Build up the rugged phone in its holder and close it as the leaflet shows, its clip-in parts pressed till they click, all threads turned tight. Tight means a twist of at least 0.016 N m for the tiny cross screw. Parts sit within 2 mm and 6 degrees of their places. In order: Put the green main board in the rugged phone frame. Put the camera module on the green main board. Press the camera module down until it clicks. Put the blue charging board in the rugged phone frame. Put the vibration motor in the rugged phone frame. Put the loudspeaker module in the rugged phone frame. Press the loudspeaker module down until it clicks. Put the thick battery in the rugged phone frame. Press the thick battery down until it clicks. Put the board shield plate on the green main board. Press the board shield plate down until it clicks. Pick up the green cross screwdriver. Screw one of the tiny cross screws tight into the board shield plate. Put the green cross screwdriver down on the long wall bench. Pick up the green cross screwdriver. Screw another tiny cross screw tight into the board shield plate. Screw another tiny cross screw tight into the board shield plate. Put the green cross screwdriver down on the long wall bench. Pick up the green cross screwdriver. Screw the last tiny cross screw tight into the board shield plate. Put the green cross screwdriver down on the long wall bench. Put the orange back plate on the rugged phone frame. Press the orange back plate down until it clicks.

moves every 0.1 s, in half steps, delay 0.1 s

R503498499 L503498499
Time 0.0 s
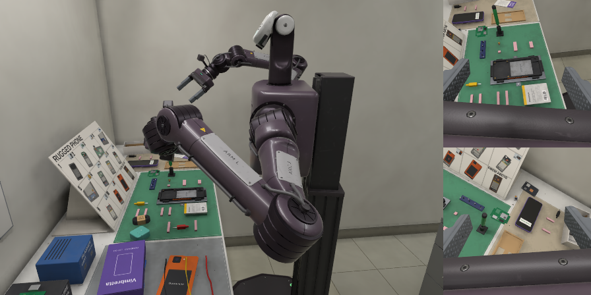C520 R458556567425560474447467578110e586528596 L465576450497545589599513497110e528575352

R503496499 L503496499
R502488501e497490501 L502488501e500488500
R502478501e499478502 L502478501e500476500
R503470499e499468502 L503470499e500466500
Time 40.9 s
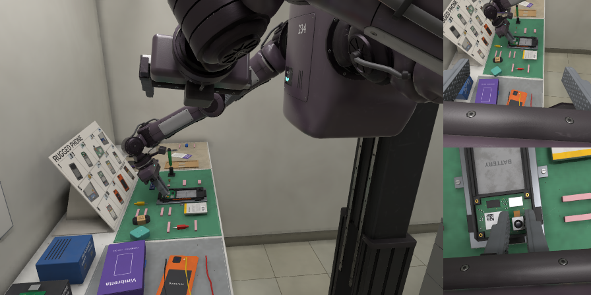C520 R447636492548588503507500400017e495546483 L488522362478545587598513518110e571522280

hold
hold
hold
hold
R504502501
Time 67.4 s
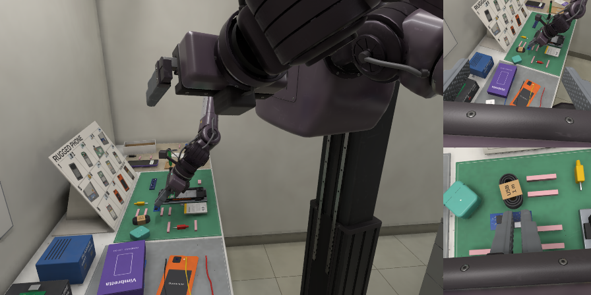C520 R450629464437578492490502599008e495524529 L491522349455545577589513544110e593522292

R565502582500500500500
R565498582
R567496583
R566496580
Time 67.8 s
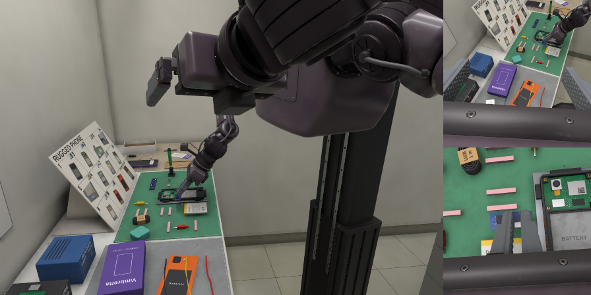C520 R462629480438578492489502599008e498516533 L491522349455545577589513544110e593521292

R564494575
R560492569
R548494554
R531496537
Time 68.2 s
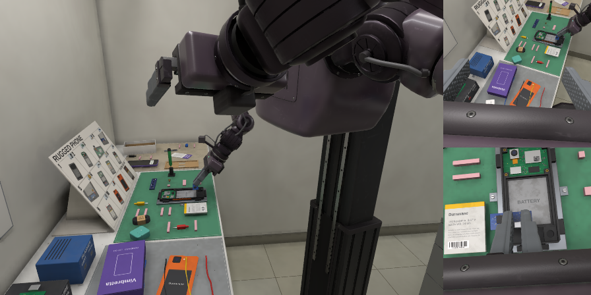C520 R477628497438578492489502599008e500509535 L491522349455545577589513544110e593521292

R516498519
hold
hold
hold
hold
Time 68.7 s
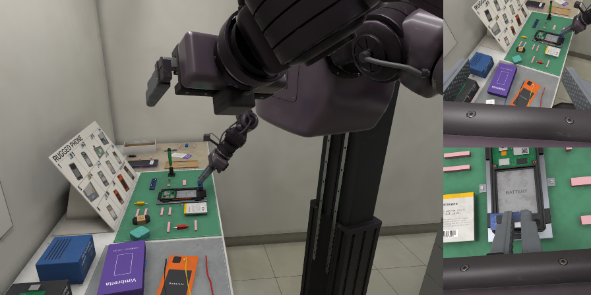C520 R479628500437578492489502599008e500509535 L491522349455545577589513544110e593521292

R502498501
R502488501e500488500 L502490501e500488500
R502472501e500472500 L502472501e500472500
R502458501e500460500 L503458499e498458499
R502452501e500452500 L504452500e499454497
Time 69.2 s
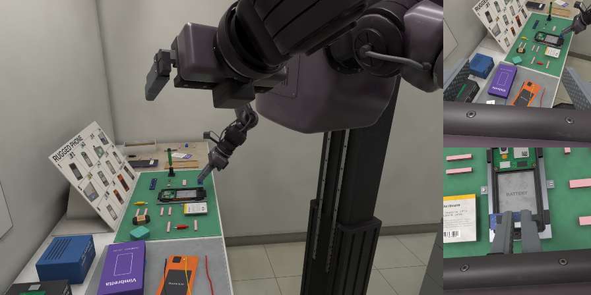C520 R479624500438578492490502599008e500506535 L491519349455545577589513544110e593518292

R502450501e500450500 L504450501e499456497
R503456499e500456500 L502454501e498458499
R500466500e500466500 L502466501e502460501
R500484500e501482498 L503484499e503474503
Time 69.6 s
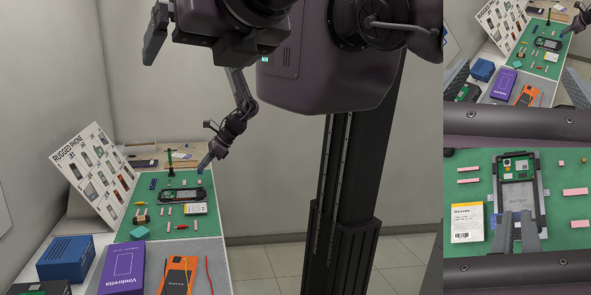C520 R479613500438578492490502599008e500494535 L491507349455545577589513544110e593506292

R502496501 Le503494503
hold
hold
hold
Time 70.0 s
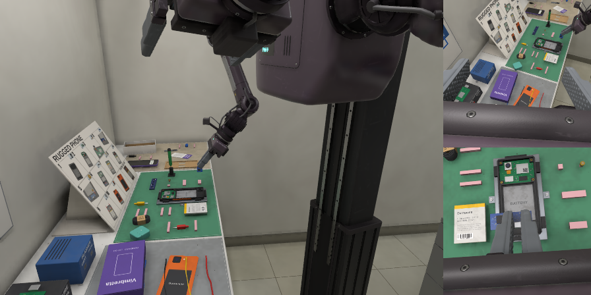C520 R479612500437578492490502599008e500493535 L491506349455545577589513544110e593506292

R503514499
R503534499
R500554500
R500566500
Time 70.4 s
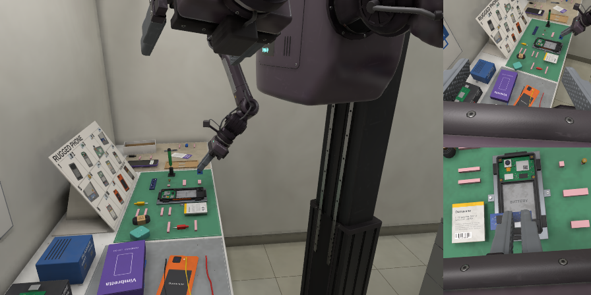C520 R479616500438578492489502599008e501497534 L491506349455545577589513544110e593506292

R501566498498498499500
R501562498
R502548501500500500500
R502532501
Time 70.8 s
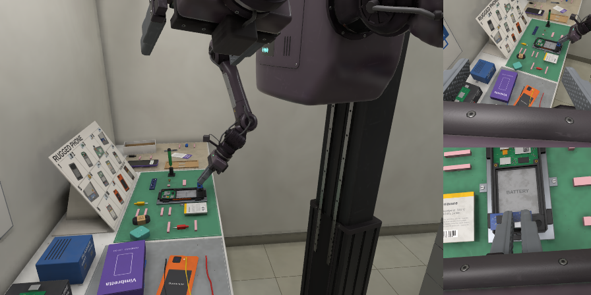C520 R478630499438578491489503599008e502509532 L491506349455545577589513544110e593506292

R502514501
hold
R503498499
hold
hold
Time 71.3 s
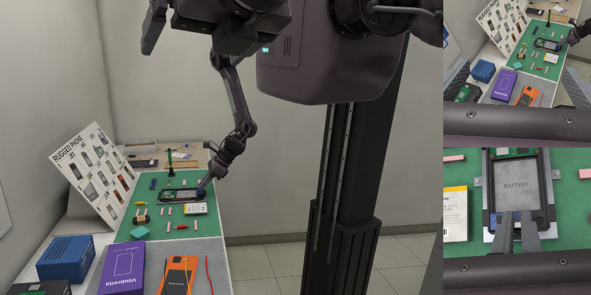C520 R478635499438578491489502599008e503513531 L491506349455545577589513544110e593506292

hold
R502508501501500503500
R502516501502502505500
R504518500
R502516501
